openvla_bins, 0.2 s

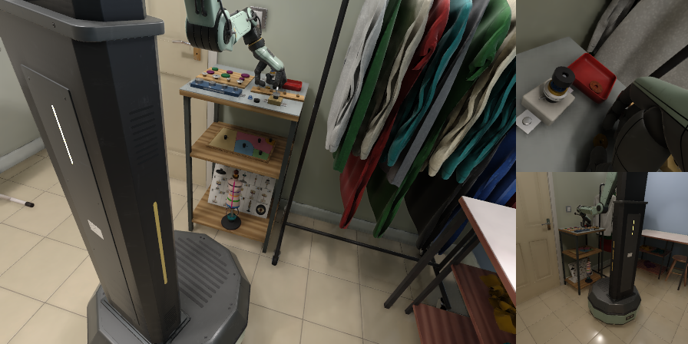R 44 -345 1115, -15 79 60, 98 20 -2, 16, tips 23 32 129, 23 81 131, 8 52 89, -13 48 79. Base. Camera 1209, 13 -79 -60

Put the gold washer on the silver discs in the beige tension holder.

128 128 128 128 128 128 22 128 132 128 129 124 128 128 128 128 128 128 128 128 128 128
